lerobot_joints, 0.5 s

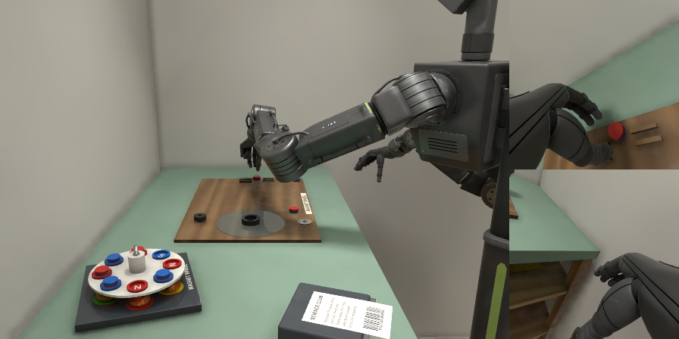R joints -10 12 -7 135 12 -71 23, 431 -147 13, 20 29 -93, 98 -5 20, 81, tips 13 -10 103, 18 89 104, 3 90 105, -11 90 102, -24 88 86. L joints 54 37 -49 86 49 -68 17, 630 191 60, 0 0 -100, -95 32 0, 34, tips 12 -16 105, 20 -62 106, 5 -63 105, -8 -34 55, -17 -33 50. Torso joints 714. Base. Camera -411 1044 430, 75 -61 -27, -63 -77 -1
{"right_j1.pos": -10.2, "right_j2.pos": 11.7, "right_j3.pos": -6.9, "right_j4.pos": 135.0, "right_j5.pos": 11.6, "right_j6.pos": -71.5, "right_j7.pos": 22.9, "right_grip.pos": 100, "right_thumb_x.pos": 12.5, "right_thumb_y.pos": -10.4, "right_thumb_z.pos": 103.3, "right_index_x.pos": 17.7, "right_index_y.pos": 89.0, "right_index_z.pos": 104.3, "right_middle_x.pos": 3.3, "right_middle_y.pos": 89.6, "right_middle_z.pos": 105.3, "right_ring_x.pos": -10.5, "right_ring_y.pos": 89.9, "right_ring_z.pos": 102.2, "right_little_x.pos": -23.7, "right_little_y.pos": 87.9, "right_little_z.pos": 85.8, "left_j1.pos": 53.7, "left_j2.pos": 36.9, "left_j3.pos": -48.8, "left_j4.pos": 85.7, "left_j5.pos": 49.1, "left_j6.pos": -67.7, "left_j7.pos": 17.0, "left_grip.pos": 42, "left_thumb_x.pos": 12.1, "left_thumb_y.pos": -16.0, "left_thumb_z.pos": 104.6, "left_index_x.pos": 20.3, "left_index_y.pos": -62.2, "left_index_z.pos": 105.7, "left_middle_x.pos": 4.9, "left_middle_y.pos": -62.6, "left_middle_z.pos": 105.5, "left_ring_x.pos": -8.2, "left_ring_y.pos": -33.6, "left_ring_z.pos": 55.4, "left_little_x.pos": -17.5, "left_little_y.pos": -32.9, "left_little_z.pos": 49.6, "t1.pos": 714.0, "forward.pos": 0.0, "left.pos": 0.0, "turn_left.pos": 0.0}

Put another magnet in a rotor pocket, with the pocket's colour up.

{"right_j1.pos": -10.2, "right_j2.pos": 11.8, "right_j3.pos": -6.8, "right_j4.pos": 135.0, "right_j5.pos": 11.7, "right_j6.pos": -71.4, "right_j7.pos": 22.9, "right_grip.pos": 100, "right_thumb_x.pos": 12.5, "right_thumb_y.pos": -10.3, "right_thumb_z.pos": 103.3, "right_index_x.pos": 17.8, "right_index_y.pos": 89.0, "right_index_z.pos": 104.3, "right_middle_x.pos": 3.3, "right_middle_y.pos": 89.6, "right_middle_z.pos": 105.3, "right_ring_x.pos": -10.6, "right_ring_y.pos": 89.9, "right_ring_z.pos": 102.2, "right_little_x.pos": -23.7, "right_little_y.pos": 87.8, "right_little_z.pos": 85.8, "left_j1.pos": 52.9, "left_j2.pos": 35.0, "left_j3.pos": -49.6, "left_j4.pos": 83.3, "left_j5.pos": 47.8, "left_j6.pos": -65.2, "left_j7.pos": 16.2, "left_grip.pos": 42, "left_thumb_x.pos": 12.2, "left_thumb_y.pos": -16.6, "left_thumb_z.pos": 104.6, "left_index_x.pos": 20.3, "left_index_y.pos": -62.2, "left_index_z.pos": 105.6, "left_middle_x.pos": 4.9, "left_middle_y.pos": -62.1, "left_middle_z.pos": 105.4, "left_ring_x.pos": -8.2, "left_ring_y.pos": -33.7, "left_ring_z.pos": 55.5, "left_little_x.pos": -17.2, "left_little_y.pos": -32.9, "left_little_z.pos": 49.6, "t1.pos": 714.0, "forward.pos": 0.0, "left.pos": 0.0, "turn_left.pos": 0.0}
